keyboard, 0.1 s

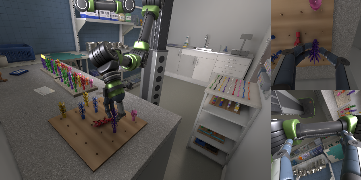R -242 -226 1254, 0 100 0, -91 0 -42, 126, tips 0 -75 146, 12 74 147, -12 74 147. L -62 320 397, 0 100 0, 65 0 -76, 18, tips 0 17 144, 12 -18 146, -12 -18 146. Base. Camera 1324, 3 45 89, 100 -6 0

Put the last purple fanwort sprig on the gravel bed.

L> r7 x15
